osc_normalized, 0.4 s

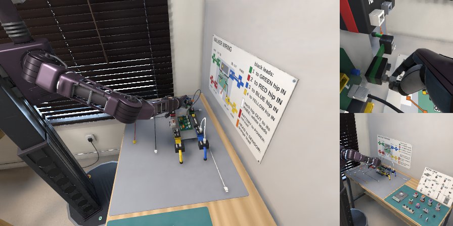R 654 -271 115, 70 -42 -57, 59 80 14, 1, tips 10 30 104, 13 50 105, 5 38 52, -8 36 47, -18 35 43. Base. Camera 133 -836 646, 43 67 -60, 81 -59 -8

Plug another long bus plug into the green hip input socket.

[0.002, 0.004, -0.050, 0.243, -0.169, -0.098, 1.00, 0.008, 0.001, 0.000, 0.000, 0.000, 0.000, 0.000, 0.000, 0.000, 0.000, 0.000, 0.000, 0.000, 0.000, 0.000, 0.000, 0.000, 0.000]
